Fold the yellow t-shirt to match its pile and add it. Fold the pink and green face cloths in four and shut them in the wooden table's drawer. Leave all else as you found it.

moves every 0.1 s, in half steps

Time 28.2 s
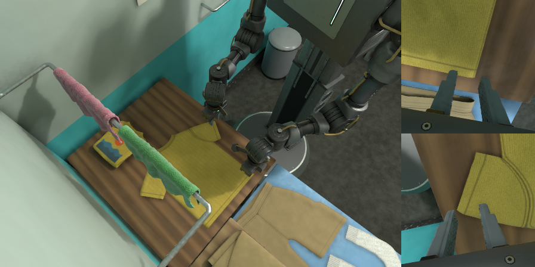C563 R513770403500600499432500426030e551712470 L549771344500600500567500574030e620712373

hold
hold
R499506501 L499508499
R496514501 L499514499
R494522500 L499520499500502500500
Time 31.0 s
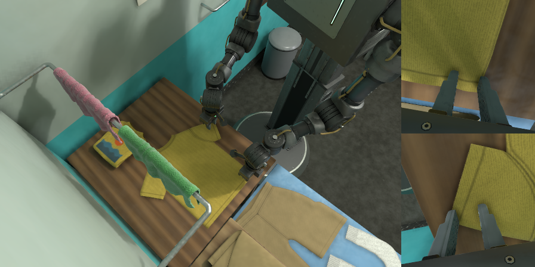C563 R510782404500600500433500426021e544711470 L548782342499600500568500574022e617712375

hold
R500506500
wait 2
R500506500500500500493 L501504501500500500491
L501506501
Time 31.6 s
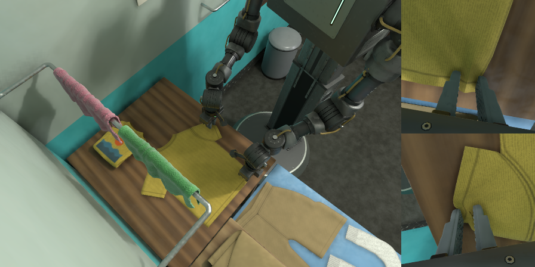C563 R510782404500600500433500426014e544711470 L548782342499600500568501574022e617712375

R501504501
hold
hold
R500506500
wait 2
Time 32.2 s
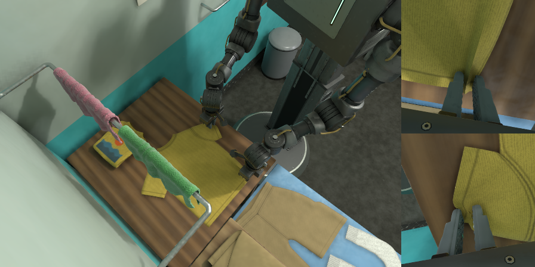C563 R510782404500600500433499426014e544711471 L548782342499600500568501574014e617712375

R500506500501500499493 L501506501501500499493
R501506501501500499493 L501506501501500499493
R501504501500500500494 L501506501501500499493
hold
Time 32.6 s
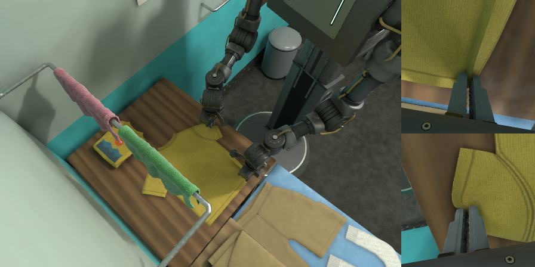C563 R510782404500600500433500426005e544711470 L548782342499600500568501574006e617712375

R501506501
hold
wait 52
R501500501 L504502502
R503496503 L507498505500502497500
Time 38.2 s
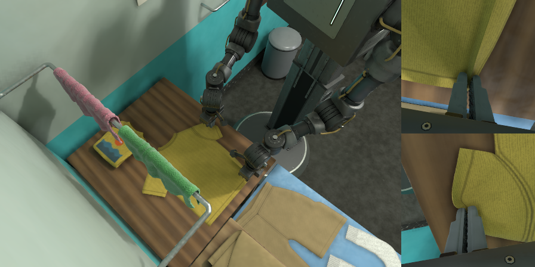C563 R510781404500600500433500426002e544711471 L548782342499600500568500574005e617712375

R505492506503502500500 L507492507
R509488510 L509488510
R512488513 L512490513501500499500
R513492515 L513494515
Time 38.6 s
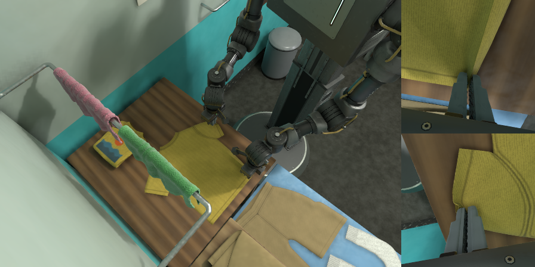C563 R512779406500600501432500426002e546712472 L550780345501600500568499573005e620713375

R515496516 L513496515
R513498515 L513498515
R511500512 L512498513
R509500510 L508500509
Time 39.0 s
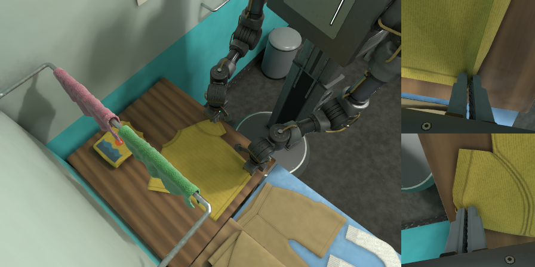C563 R515779409500600501432501426002e549713475 L553779348501600500568499573005e623713376

L504500504
L501500501
hold
hold
hold
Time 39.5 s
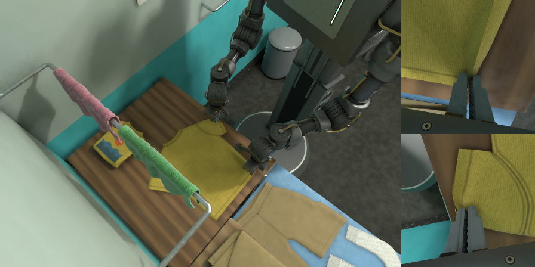C563 R515779409500600501432501426002e550713476 L553779348501600501568499573005e624713377

R505500506 L505500506
R511500512 L511500512
R519500521 L520500519
R524500527 L524500527
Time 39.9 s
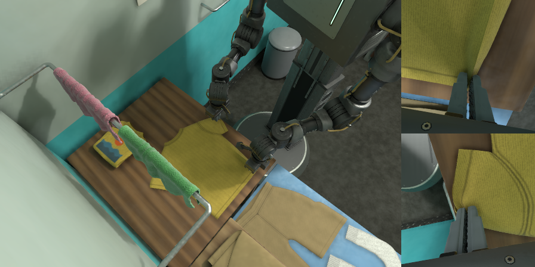C563 R517779411500600501432501426002e552713479 L556779350501600501568499573005e626713378

R527498530 L527498530
R527498530499500499500 L527498530499498501500
R527500530 L527500530
R527500530 L527500530
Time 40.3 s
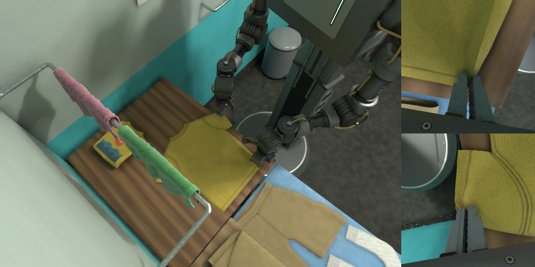C563 R523778418500600500432500426002e557713485 L561779356500600500567500574005e634713379

R527498530 L527500530
R527498530 L527500530
R527500530 L527500530
R527500530 L525500528
